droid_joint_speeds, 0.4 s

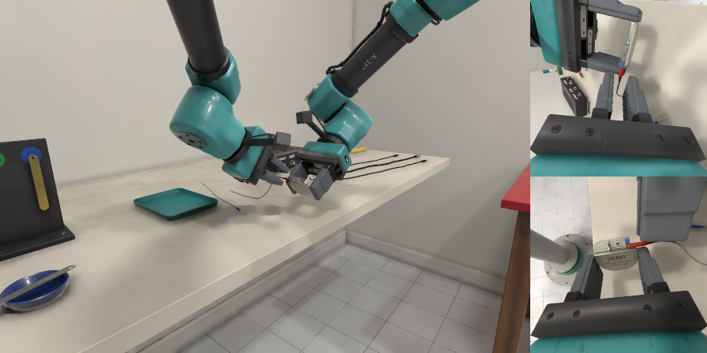R joints 2 55 76 35 69 56, 664 -140 62, -21 79 -58, 97 26 1, 49. L joints -16 59 75 47 42 -8, 700 -96 88, 7 -79 -61, -16 60 -79, 16. Camera 190 211 237, 85 -47 -25, -49 -87 -3

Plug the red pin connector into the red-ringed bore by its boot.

[-0.26, -0.09, 0.21, -0.40, -0.46, 0.02, 0.59, 0.08, -0.24, 0.17, -0.35, 0.06, 0.18, 0.83]
